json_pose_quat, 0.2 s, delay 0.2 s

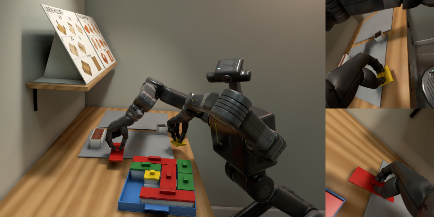R 607 -50 908, 0 0 -100, 95 -31 0, 11, tips 15 32 124, 23 57 126, 6 58 125, -10 43 56, -22 42 51. L 322 -81 913, 0 0 -100, -26 97 0, 13, tips 15 -32 125, 24 -59 125, 7 -61 125, -10 -42 59, -22 -41 53. Base. Camera 826 1020 1365, -34 -90 -25, -94 34 7
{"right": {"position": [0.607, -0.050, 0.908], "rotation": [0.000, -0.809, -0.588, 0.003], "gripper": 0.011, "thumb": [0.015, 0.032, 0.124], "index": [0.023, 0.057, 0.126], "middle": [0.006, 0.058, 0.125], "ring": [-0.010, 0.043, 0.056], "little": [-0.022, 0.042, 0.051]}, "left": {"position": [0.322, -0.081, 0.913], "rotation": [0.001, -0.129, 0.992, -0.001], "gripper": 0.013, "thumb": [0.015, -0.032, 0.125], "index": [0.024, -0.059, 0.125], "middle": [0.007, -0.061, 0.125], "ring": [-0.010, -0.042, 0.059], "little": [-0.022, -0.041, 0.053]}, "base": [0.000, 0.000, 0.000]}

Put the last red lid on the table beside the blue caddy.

{"right": {"position": [0.639, 0.029, 0.888], "rotation": [0.000, -0.808, -0.589, -0.001], "gripper": 0.000, "thumb": [0.018, 0.052, 0.117], "index": [0.021, 0.044, 0.121], "middle": [0.005, 0.050, 0.121], "ring": [-0.010, 0.044, 0.056], "little": [-0.021, 0.042, 0.051]}, "left": {"position": [0.322, -0.079, 0.912], "rotation": [0.000, -0.129, 0.992, -0.001], "gripper": 0.000, "thumb": [0.016, -0.039, 0.124], "index": [0.023, -0.054, 0.124], "middle": [0.007, -0.060, 0.125], "ring": [-0.010, -0.041, 0.059], "little": [-0.021, -0.041, 0.053]}}
